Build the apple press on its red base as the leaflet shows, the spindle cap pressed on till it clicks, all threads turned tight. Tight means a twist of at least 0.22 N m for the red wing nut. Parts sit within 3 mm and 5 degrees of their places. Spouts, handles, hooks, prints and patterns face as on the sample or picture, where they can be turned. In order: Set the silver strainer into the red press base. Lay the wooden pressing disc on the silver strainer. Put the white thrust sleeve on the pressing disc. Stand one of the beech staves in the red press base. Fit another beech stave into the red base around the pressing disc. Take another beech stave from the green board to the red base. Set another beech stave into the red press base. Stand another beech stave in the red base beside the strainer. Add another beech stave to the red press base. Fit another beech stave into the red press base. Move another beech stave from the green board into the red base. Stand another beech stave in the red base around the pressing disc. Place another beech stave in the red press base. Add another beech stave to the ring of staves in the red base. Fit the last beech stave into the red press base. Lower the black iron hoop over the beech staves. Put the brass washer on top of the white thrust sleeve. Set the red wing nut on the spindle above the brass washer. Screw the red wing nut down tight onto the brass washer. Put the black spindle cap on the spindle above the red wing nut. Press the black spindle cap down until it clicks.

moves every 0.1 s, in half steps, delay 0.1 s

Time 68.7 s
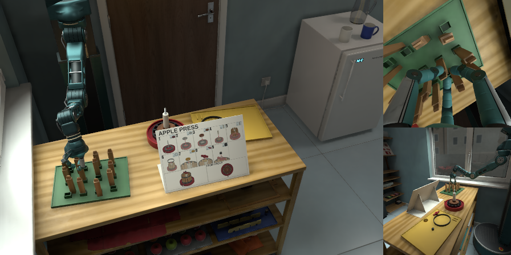C541 R379809540482598502435487575017t500483652i514508652m486508653e369772614

Rt500505500i496498500m505497500
hold
Rt500505500i496498500
Rt500502499i497498499m503498498
Rm503498498
Rt500502499i498499499m504498498
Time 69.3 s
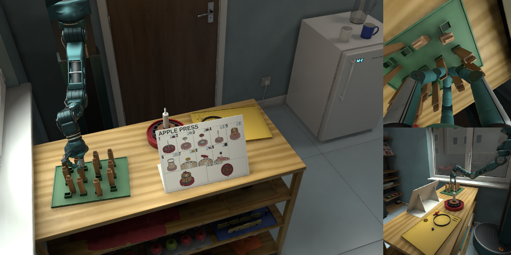C541 R379809540482598502435487575007t500488652i510506652m490506652e369772614

R500488500i498499499m503498499
R500468500
R510442498500498500500
R524418497500492500500
R546406498500484500500
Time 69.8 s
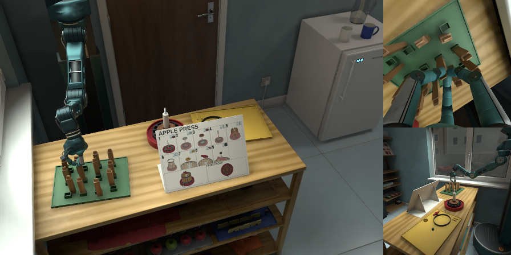C541 R380801540482598502434487574005t500488652i508504651m490506653e371767611

R568410508500478500500
R585424518502474501500
R595438530502472501500
R600452542500472500500
R600464551500472500500
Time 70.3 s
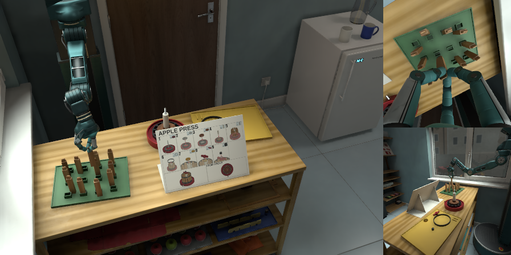C541 R399781544482598498420487559005t500488652i508504651m490506653e382758609

R601474558500472500500
R599482561500474500500
R599490566500476500500
R596496567502476501500
R595502569503478499500
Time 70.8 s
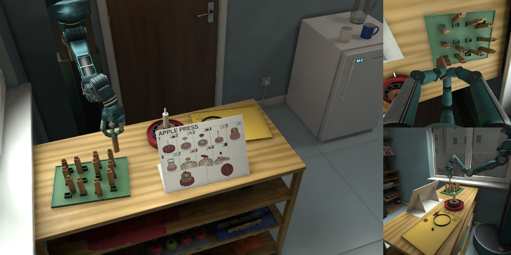C541 R424776560483598493409487539005t500488652i508504651m490506653e397760616

R594506570501478498500
R593510572500478500500
R593514574500478500500
R593520574500480500500
R589522572501480498500
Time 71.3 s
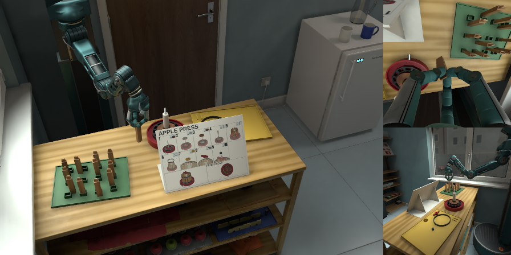C541 R448778578484598490403486520005t500488652i508504651m490506653e410763627

R589526572501480498500
R587530571500480500500
R587532571500480500500
R589534572500478500500
R585538570501480498500
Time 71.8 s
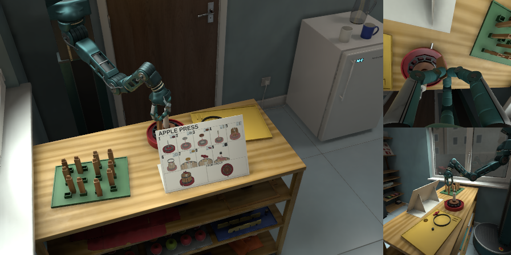C541 R471785597486598488401486502005t500488652i508504651m490506653e420764639

R581542566501480498500
R566540551501484498500
R547534535500488500500
R524524519
R508512506
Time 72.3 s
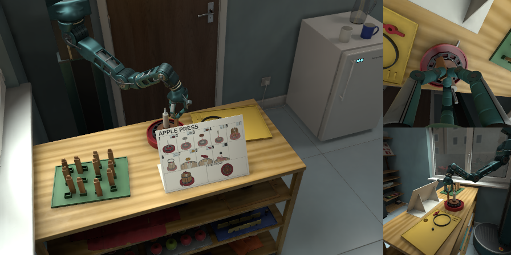C541 R488795610487598486402486488005t500488652i508504651m490506653e426763647

hold
hold
hold
R500500500
R500502500501500498500
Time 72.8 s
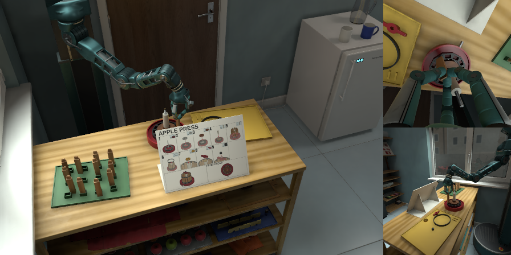C541 R488796611488598486402486488005t500488652i508504651m490506653e426764647

R496506503
R491512504504498497500
R492514503
R496514500
R500510500
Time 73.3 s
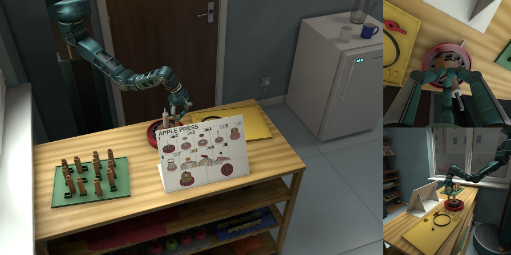C541 R487799611489599488402488487005t500488652i508504651m490506653e424766647

R500510500
hold
hold
hold
R500514500
R500524500
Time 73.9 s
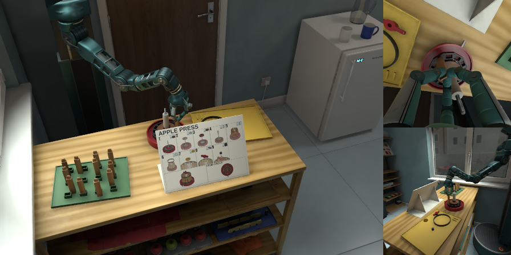C541 R487800611490599488402488487005t500488652i508504651m490506653e424767647

R500532500498500499500
R500534500
R499526502500500500500
R500516500
hold
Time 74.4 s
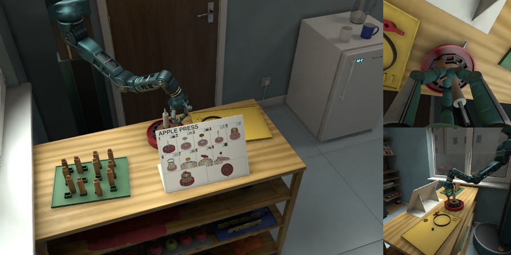C541 R487804611491599487401489487005t500489652i508504651m490506652e422769648

hold
R500498500t500501500i501500500
R499480497t500499500i502501501m500500499
R495454488500502500500t500492501i509505502m494504500
R485432472498506499500t500491500i510506501m491505500
R465438446495512497500
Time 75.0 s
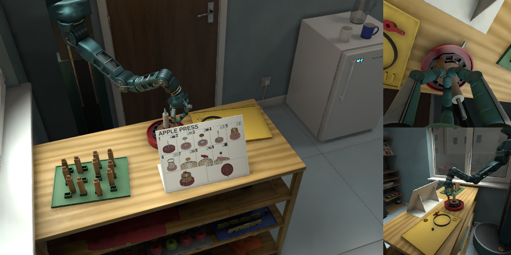C541 R487798610490599487401489488013t500484652i512507652m487507652e423766645

R446456421493520496500
R432476409491528495500
R424486410489532495500
R416494417487536495500
R411496423486536497500
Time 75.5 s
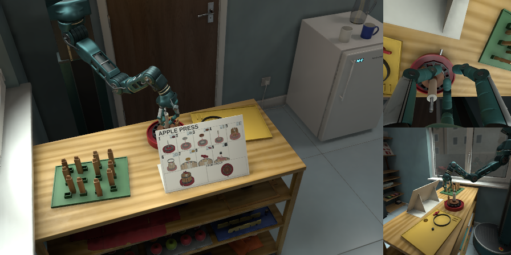C541 R471790589491598482401493510026t500479652i518510652m481511653e415768637

R408498429487536498500
R408500429487534500500
R407506426488532501500
R408508424490530502500
R412508422491528500500
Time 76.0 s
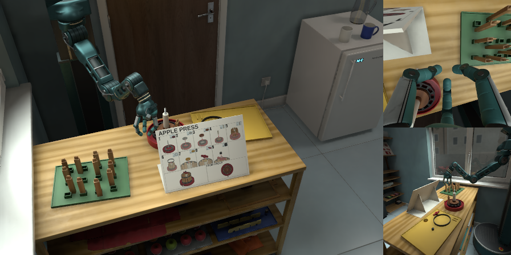C541 R448790570486596475408497540026t500479652i518511652m481511653e404774631

R415510421491524500500
R415514419492522503500
R418516418492520503500
R419516416493518501500
R420516415493518501500
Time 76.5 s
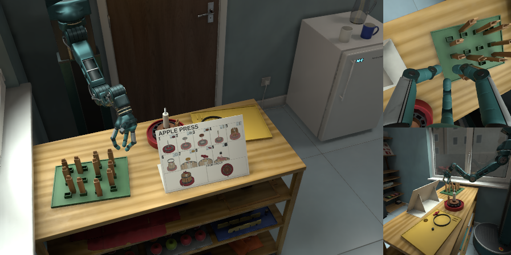C541 R426793549480594472419500558026t500479652i518511652m481511653e394773623

R423518414495516502500
R425520413495516502500
R429520415495514502500
R435522420496512500500
R452522440497508501500
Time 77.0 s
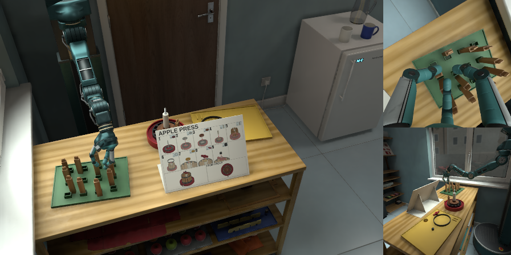C541 R407798527474592472428501569026t500479652i518511652m481511653e386764613

R470522462497504501500
R488514483
hold
hold
hold
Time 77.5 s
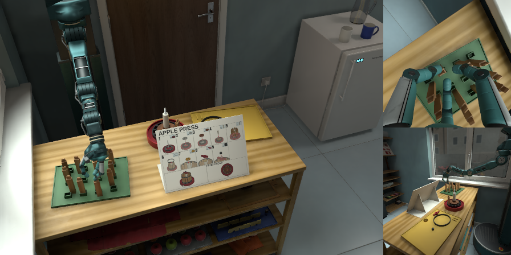C541 R401802520473592472430501571026t500479652i518511652m481511653e384760611

R502514501
R501528503500498500500
R501538503
R500538500
R500536500
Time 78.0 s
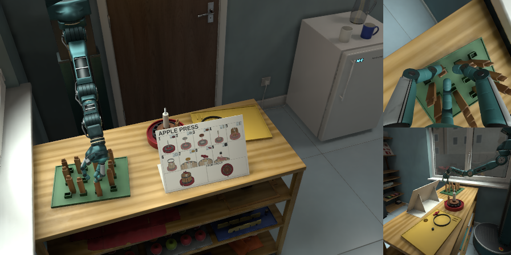C541 R401807520473592471429501571026t500479652i518511652m481511653e384762611

R500530500
R500518500
hold
hold
hold
